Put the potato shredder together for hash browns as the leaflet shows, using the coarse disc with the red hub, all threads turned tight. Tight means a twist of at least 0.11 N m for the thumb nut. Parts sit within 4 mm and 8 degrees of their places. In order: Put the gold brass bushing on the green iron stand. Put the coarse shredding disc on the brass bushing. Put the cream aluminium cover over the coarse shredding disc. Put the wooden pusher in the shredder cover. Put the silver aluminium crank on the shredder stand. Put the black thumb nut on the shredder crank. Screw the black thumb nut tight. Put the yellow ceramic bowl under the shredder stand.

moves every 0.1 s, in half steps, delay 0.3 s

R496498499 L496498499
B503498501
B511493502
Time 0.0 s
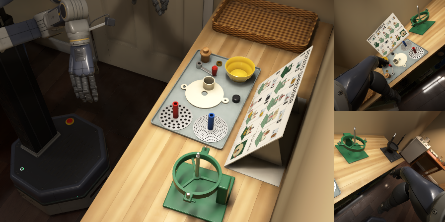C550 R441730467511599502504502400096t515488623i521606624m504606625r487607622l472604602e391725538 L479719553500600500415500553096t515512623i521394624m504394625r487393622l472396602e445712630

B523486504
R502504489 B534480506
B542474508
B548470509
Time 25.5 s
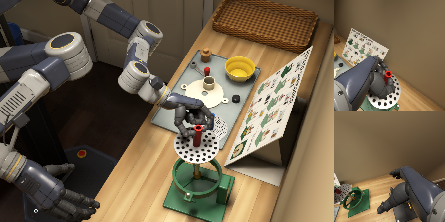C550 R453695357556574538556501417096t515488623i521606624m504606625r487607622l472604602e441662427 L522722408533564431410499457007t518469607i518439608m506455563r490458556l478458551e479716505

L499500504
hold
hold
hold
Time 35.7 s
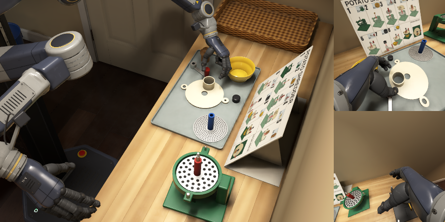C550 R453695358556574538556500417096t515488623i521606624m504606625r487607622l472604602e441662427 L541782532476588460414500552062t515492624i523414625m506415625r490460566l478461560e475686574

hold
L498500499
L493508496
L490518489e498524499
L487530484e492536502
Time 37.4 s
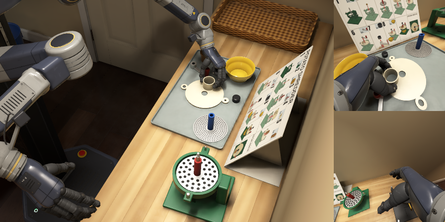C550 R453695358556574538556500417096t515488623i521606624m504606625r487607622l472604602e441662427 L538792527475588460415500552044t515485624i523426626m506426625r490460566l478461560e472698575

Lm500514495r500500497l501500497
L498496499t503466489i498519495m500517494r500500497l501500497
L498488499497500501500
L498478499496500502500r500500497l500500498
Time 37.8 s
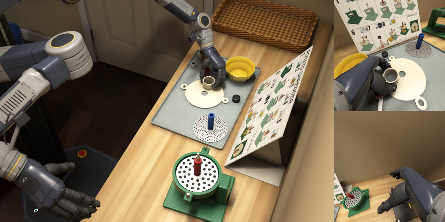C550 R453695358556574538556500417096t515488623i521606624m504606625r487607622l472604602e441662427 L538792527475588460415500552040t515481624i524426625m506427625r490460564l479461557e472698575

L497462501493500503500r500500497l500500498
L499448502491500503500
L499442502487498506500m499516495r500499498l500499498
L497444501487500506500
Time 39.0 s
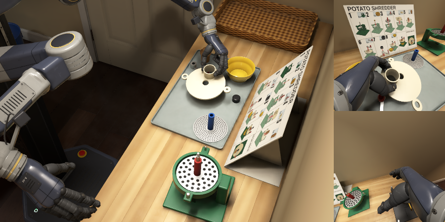C550 R453695358556574538556500417096t515488623i521606624m504606625r487607622l472604602e441662426 L538776527471581450415502552039t514481624i524427625m506427624r490459557l478459551e470690579

L497494498
L495488490499496502500
L491478477497490501500
L484462459497480501500
L478446438497472501500
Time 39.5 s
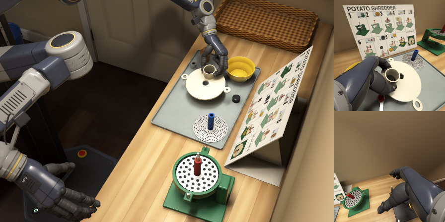C550 R453695358556574538556500417096t515488623i521606624m504606625r487607622l472604602e441662426 L538775526471581449414501551039t515481624i524427625m505427624r490457556l478458551e470689579

L475436424497468501500
L474432416496464499500
L471432412494464501500
L471432409494462501500
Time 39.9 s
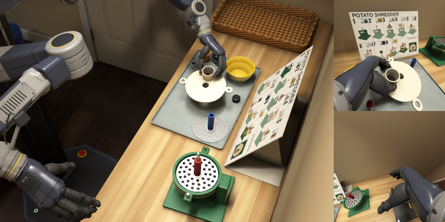C550 R453695358556574538556500417096t515488623i521606624m504606625r487607622l472604602e441662426 L535765514481580443406502534039t515481624i524427625m505428624r490457556l478458551e467679584

L472434408496462499500
L472436408496462499500
L472438408496462499500e538496460
L470440407496460499500
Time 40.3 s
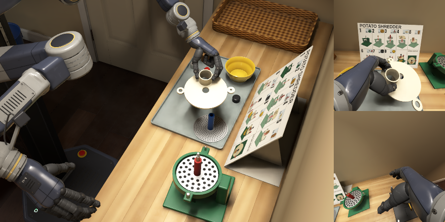C550 R453695358556574538556500417096t515488623i521606624m504606625r487607622l472604602e441662427 L530751494498578438400502506039t515481624i524427625m505428624r490457556l478458551e469668581

L469444405497460501500
L470446404496460499500e566538407
L472448400496458499500e566554388
L470452399496458499500e561562363
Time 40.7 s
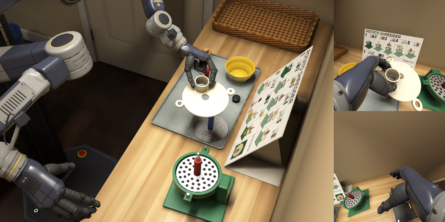C550 R453695358556574537556500417096t515488623i521606624m504606625r487607622l472604602e441662427 L525738474516577438403501476039t515481624i524427625m505428624r490457556l478458551e479668569

L471458395495456497500e546570341
L470464392495454497500e527564324
L470472392495454497500e505536317
L468476391496454495500e482514316
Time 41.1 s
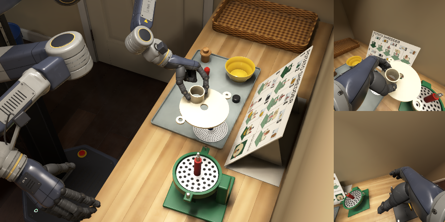C550 R453695357556574537556500417096t515488623i521606624m504606625r487607622l472604602e441661427 L519728452535575444415500447039t515481624i524427625m505428624r490457556l478458551e492680541

L467476390496454495500e458506320
L467482393495456497500e437504333
L471502409497462498500e429506363
L478522431498472496500m500515496r500499500e432510396
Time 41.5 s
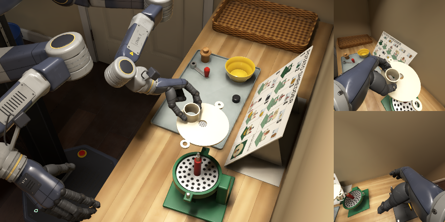C550 R453695357556574538555500417096t515488623i521606624m504606625r487607622l472604602e441662427 L514723428554573458439500421039t515481624i524427625m505428624r490457556l478458551e488685501

L488530464498484496500
L495528492
L501516506
hold
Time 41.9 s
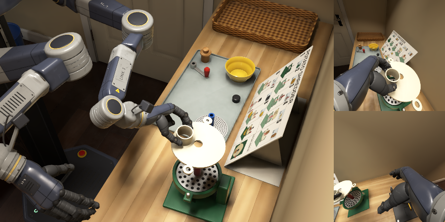C550 R453695357556574538555501417096t515488623i521606624m504606625r487607622l472604602e441662427 L509727413563572471458500409039t515481624i524427625m505428625r490457556l478458551e475687478

hold
hold
hold
hold
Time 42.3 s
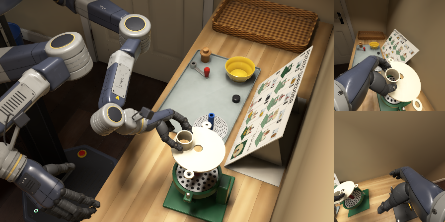C550 R453695357556574538556500417096t515488623i521606624m504606625r487607622l472604602e441662427 L510730413563572470458499409039t515481624i524427625m505428625r490457556l478458551e475689478

L498496506
hold
L498496506
hold
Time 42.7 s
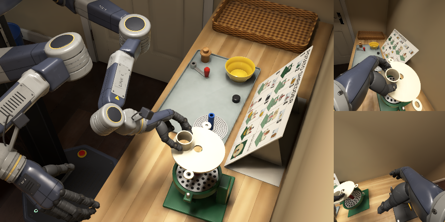C550 R453695357556574538556501417096t515488623i521606624m504606625r487607622l472604602e441662427 L509730413563572470458499409039t515481624i524427625m505428625r490457556l478458551e475689479

hold
hold
L499508504500502493500
L498520506498504489500
L497530505498502492500
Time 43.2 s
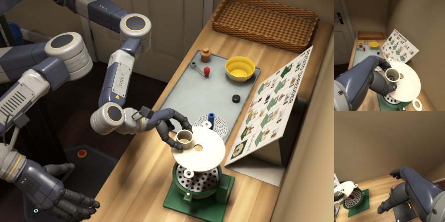C550 R453695357556574538556501417096t515488623i521606624m504606625r487607622l472604602e441662427 L509729414563572470458499409039t515481624i524427625m505428625r490457556l478458551e475689479

L498534506499500494500
L498538503e488536500
L498540503e487542501
L498540503e486540500
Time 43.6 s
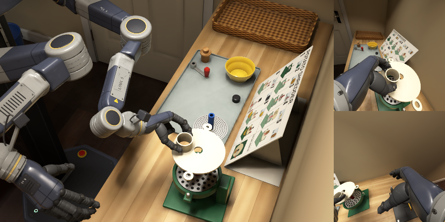C550 R453695357556574538556501417096t515488623i521606624m504606625r487607622l472604602e441662427 L510735414566568469456501410039t515481624i524427625m505428625r490457556l478458551e474693479

L498540503e486538500
L498546503e482540498
L498552503e478542500
L498548503e477540499
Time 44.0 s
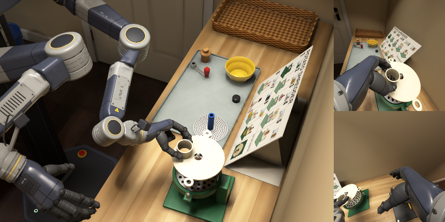C550 R453695357556574538556501417096t515488623i521606624m504606625r487607622l472604602e441662427 L510744414567568469456501410039t515481624i524427625m505428625r490457556l478458551e472702480

L498542503e479534499
L498532503e484526499
L498524503e485520497
L498520503e487516498
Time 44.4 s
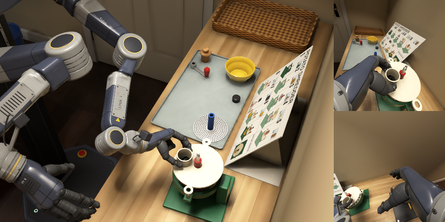C550 R453695357556574538556501417096t515488623i521606624m504606625r487607622l472604602e441662427 L510755414567568469457502410039t515481624i524427625m505428625r490457556l478458551e467710480

L499518504500500500500t502473493i498514497m500511498e489512498
L502512504t501490498i499504499m500504499
L502508504t501500500i500499500m500499500
Lt500502500i500498500m500498500
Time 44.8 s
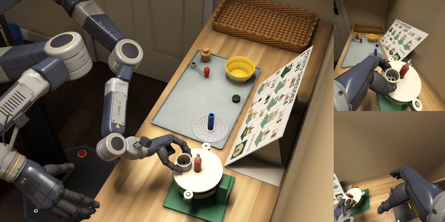C550 R453695357556574538556500417096t515488623i521606624m504606625r487607622l472604602e441662427 L509761414567568469456502410039t514482624i524428625m506428625r490457556l478458551e464714479

Lt500503500i500497500m500497500
Lt500503500i500496500m500496500
Lt500510499i500490500m500490500r500502503l500502504
Lt500507500i500493500m500492500r500501503l500501503
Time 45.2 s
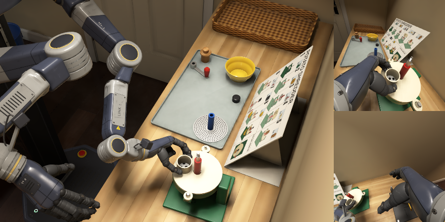C550 R453695357556574538556501417096t515488623i521606624m504606625r487607622l472604602e441662427 L510762414567568469457502410044t515484625i524425625m506426625r490457556l478458551e464714480

Lt500504500r500502506l501502506
Lt500499500i500499500m501498500r500501504
Ll500500503
Lr500500502l500500502
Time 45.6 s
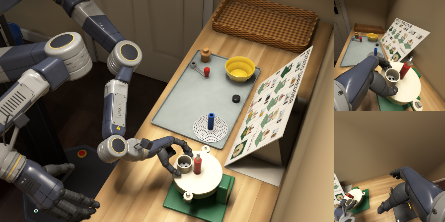C550 R453695357556574538556501417096t515488623i521606624m504606625r487607622l472604602e441662427 L510762414567568469456502410061t515492624i524416625m506417625r490458559l478459554e464714480

Lr500500502l500500502
Lr500500502
Lr500500502
L498496503
L491492506
L482488512r500501501
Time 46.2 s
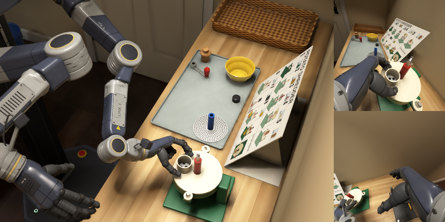C550 R453695357556574538556501417096t515488623i521606624m504606625r487607622l472604602e441662427 L510762414567568469456502410060t515491624i524416625m507416625r490459564l478460559e464714480

L473482527e508518524
L466478537e510524533
L471482534500498500500e508518524
L480488523
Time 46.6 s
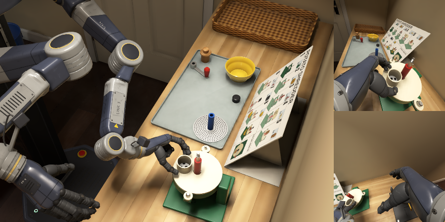C550 R453695357556574538556501417096t515488623i521606624m504606625r487607622l472604602e441662427 L506760416567568469456502410060t515491624i524416625m507416625r490460566l478460559e466716483

L490494512
hold
hold
hold
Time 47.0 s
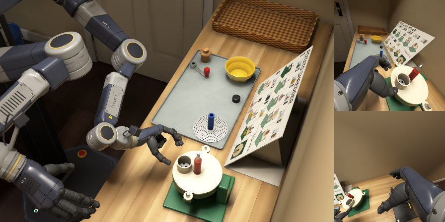C550 R453695357556574538556501417096t515488623i521606624m504606625r487607622l472604602e441662427 L502757421567568469457502410060t515491624i524416625m507416625r490460566l478460559e467719487

L499498502
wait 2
Lt500502501i499496501m499505499
Lt500509501i496489501m498521490
Lt500516500i494484500m499534472
Lt501518498i494486498m500533457
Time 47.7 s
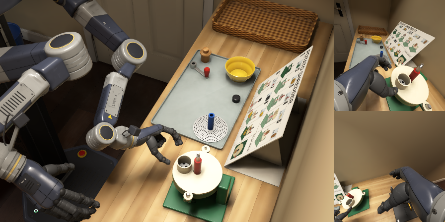C550 R453695357556574538556501417096t515488623i521606624m504606625r487607622l472604602e441662427 L502757421567568470457502410060t515491624i524416625m507416625r490460566l478460559e467719487

Li495490497m502519465
Lm501507482
Lm500502493
Lt500501500m500500495
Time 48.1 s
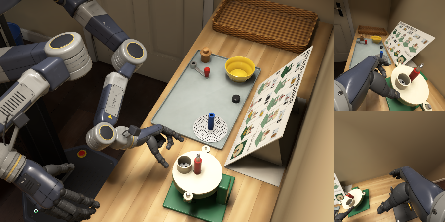C550 R453695357556574538556501417096t515488623i521606624m504606625r487607622l472604602e441662427 L502757421567568470457502410067t515508624i517399625m506454589r490460566l478460559e467719487

hold
hold
hold
L500500514t500496501i500503500e497514512
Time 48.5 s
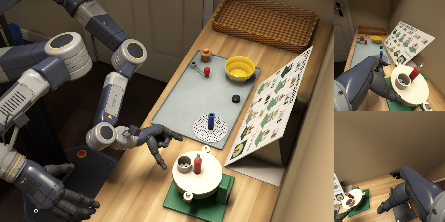C550 R453695357556574538556501417096t515488623i521606624m504606625r487607622l472604602e441662427 L502757421567568470457502410070t515512623i515399625m506457576r490460566l478460559e467719487

L502502530498498499500t500488501i500511500e496528528
L504506555498496499500e493546551
L506508578498494499500t500487500e487562571
L510508595499494497500t500488500i500508499e476570585
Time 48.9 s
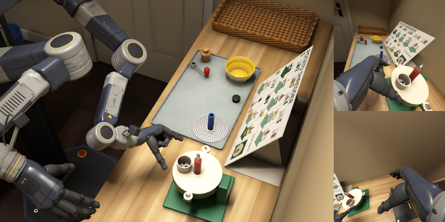C550 R453695357556574538556501417096t515488623i521606624m504606625r487607622l472604602e441662427 L502757423567568470457502410066t515510624i515402626m506456575r490460566l478460559e467722490

L512508603499492497500t500487500i500512500e461570589
L511510608499492497500t500487500i500513500e446566589
L509510606499492497500t500499500i500501500e430564586
L510510605498492496500t500492499i500508499m500500498r500500499e412558576
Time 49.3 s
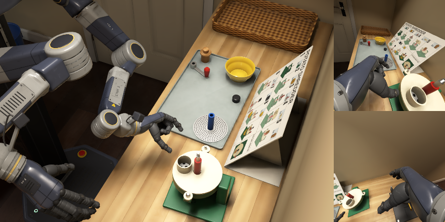C550 R453695357556574538556501417096t515488623i521606624m504606625r487607622l472604602e441662427 L504759440568567472461501408044t515494624i515414625m506456575r490460566l478460559e461736507

L511510608498490496500t500499500i500503500m501500500r500499500e395550565
L511510608501490496500t500497500i500504500e392538556
L509510606501492496500t500499500i500501500m500500501r500500501e389526545
L509510606499492497500t500486498i501513498m500500498r500500498l501500499
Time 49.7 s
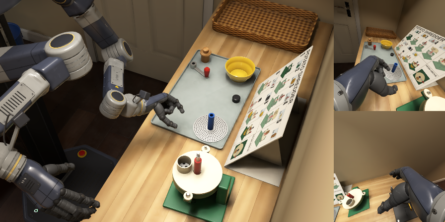C550 R453695357556574538556501417096t515488623i521606624m504606625r487607622l472604602e441662426 L507761463571566475466500406030t515484624i515424625m506456574r490460566l478460559e442749525

L510510605499492497500t500498500i500501500m499500500r500501500l501501501
L510512605499492497500t500493499i500506499m500500499r500500499l501500500
L510512605499492497500t500505501i499493501m500500501r500500501l500500501
L510510605499492497500
